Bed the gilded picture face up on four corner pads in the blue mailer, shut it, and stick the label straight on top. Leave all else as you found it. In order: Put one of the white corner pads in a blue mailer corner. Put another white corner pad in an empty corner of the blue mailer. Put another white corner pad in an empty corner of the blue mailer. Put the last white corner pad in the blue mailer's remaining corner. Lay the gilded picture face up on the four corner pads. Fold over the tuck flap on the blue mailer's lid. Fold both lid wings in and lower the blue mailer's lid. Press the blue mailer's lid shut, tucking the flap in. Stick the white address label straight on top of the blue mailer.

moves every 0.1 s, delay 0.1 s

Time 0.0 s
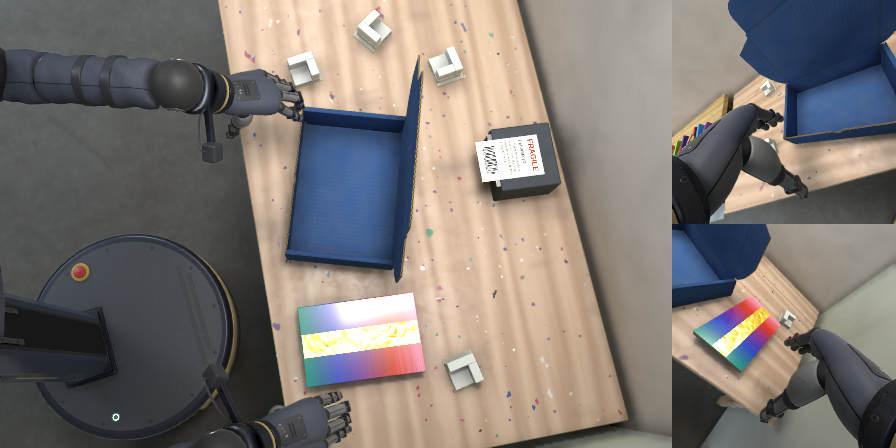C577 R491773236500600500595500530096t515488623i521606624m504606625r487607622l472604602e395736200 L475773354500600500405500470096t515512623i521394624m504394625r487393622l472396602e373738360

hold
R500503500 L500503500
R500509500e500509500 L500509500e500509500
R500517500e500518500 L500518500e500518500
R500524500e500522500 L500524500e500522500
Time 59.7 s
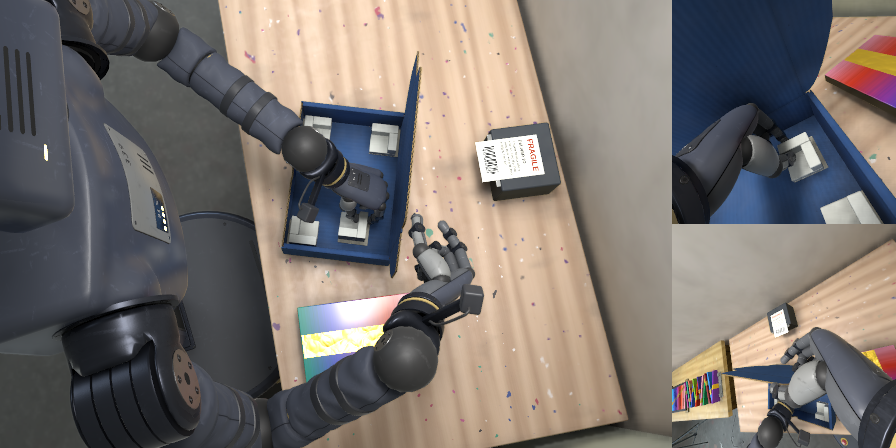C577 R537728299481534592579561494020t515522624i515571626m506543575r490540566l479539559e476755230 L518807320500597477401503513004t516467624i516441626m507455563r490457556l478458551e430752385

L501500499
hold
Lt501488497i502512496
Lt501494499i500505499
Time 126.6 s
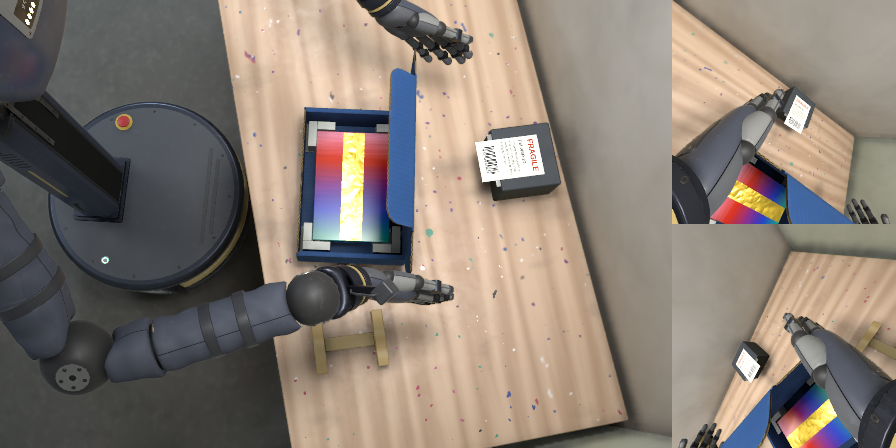C577 R536758299547536581555560442030t556604574i527644597m504653602r483645597l460623585e421726256 L544758367525536410432441457030t555396574i526357597m504347602r482355598l460377585e460722458

R518495518502492500500 L498496490498493500500e499506492
R513495519503492500500 L495497488497496500500e499504494
R501497513503494500500 L494498490496501500500
R493498510503496500500 L492498491496504500500
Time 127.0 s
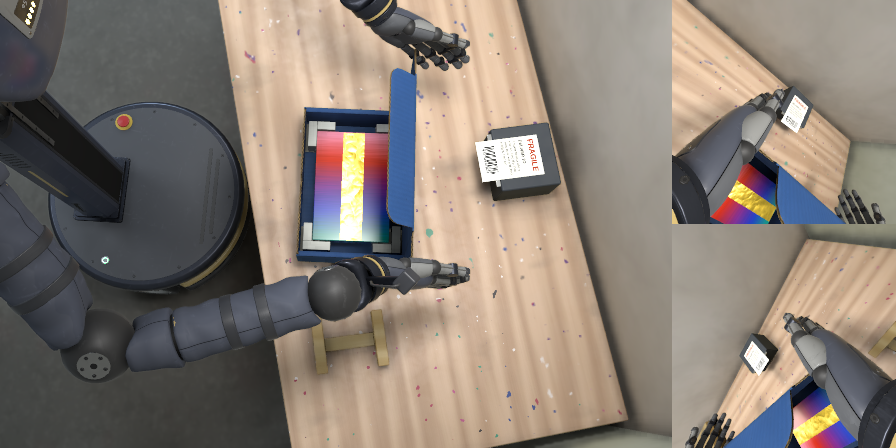C577 R541756305539533586560562449030t556604574i527644597m505653602r483645597l460623585e427726260 L543756363530533411435439455030t555396574i526357597m504347602r482355598l460377585e460724455

R490498509503497499500 L490497492497504500500
R490498510503498500500 L489497491497502500500
R490498511503499500500 L489498490497501500500
R489498511502501500500 L487498489497500500500
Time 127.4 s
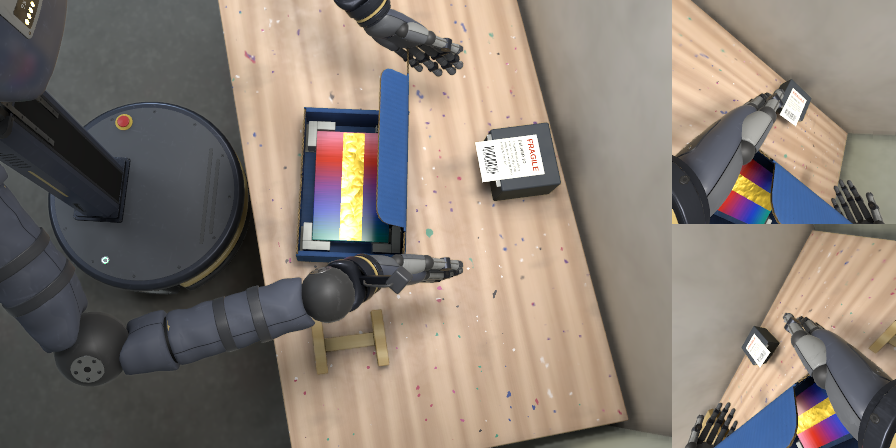C577 R537756307535531588563562453030t556604574i527644597m505653602r483645597l460626581e425726259 L540756362527531409433438459030t555396574i526357597m504347602r482355598l460374581e459724457

R487498513503502500500 L485497488497499500500
R488496517505502500500 L485495484495498500500
R490496522508502500500 L487493479492499500500r500501500l500505506
R494496529510501499500l501495507e498508505 L490494472489500501500l501505507
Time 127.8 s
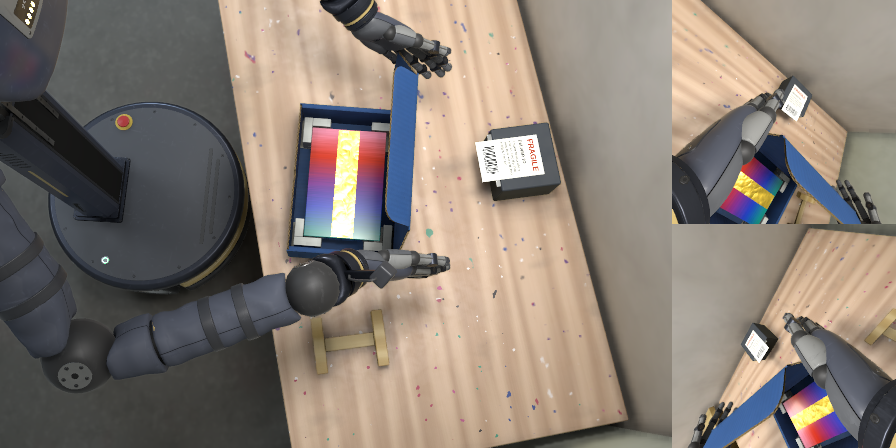C577 R532755310537530588562563453030t556604574i527644597m505653602r483645597l459626581e421726257 L535755359528530409433438459030t555396574i526357597m504347602r482355598l459374581e457727457

R498497528510499499500l501494507 L495497474490501501500r500500499l501506507
R500498520507499500500 L498498481493501500500r500499500
Lr499501502
Rl501494507 Ll501506506
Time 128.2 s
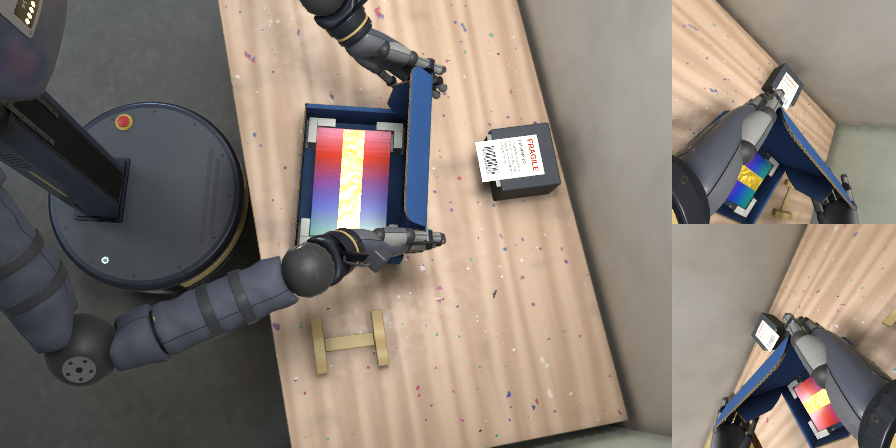C577 R531753317537522590562566459030t556604574i527644597m504653602r483646595l460624584e421729259 L533754352528522407434434465030t555396574i526357597m504347602r483350591l460377585e456730452

Rr499498503 Lr498507508
Rl501494506 Ll500505505
Rr499497504l501495505 L498499493r498507508
Lr498508508l500503503
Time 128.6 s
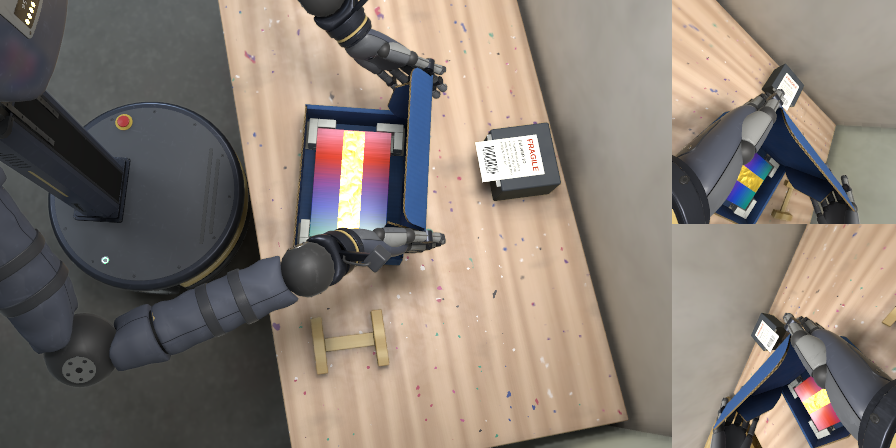C577 R531754317537522590562566458030t556604574i527644597m504653602r483648594l460622586e421729259 L533754352528523407434434464030t555396574i526357597m504347602r484353595l460379587e456730452

Rr499495506 Lr497506505
Lr497509508l500502502
Rr499494507 Lr497505504l500501501
R495500508504500499500r499495506 L495499491495504501500r497508506l500500501e502497501
